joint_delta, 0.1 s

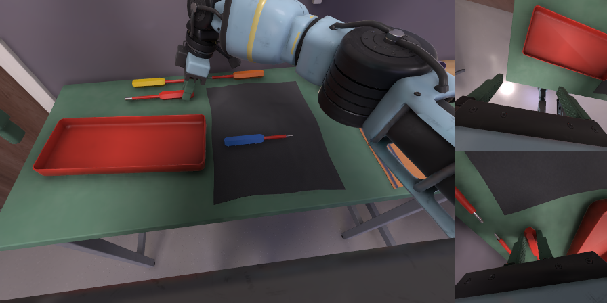R joints 122 -2 -91 39 -72 74 -52, 661 48 17, -1 38 -92, -100 -1 0, 22. L joints 14 129 32 120 125 -79 43, 415 311 174, 0 0 -100, 0 -100 0, 110. Torso joints 312. Base. Head -7 56. Camera 214 -9 380, 55 -7 -83, -12 -99 0

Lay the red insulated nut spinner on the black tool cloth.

R514528500555495490532478 L500500500500500500501500 B500500500
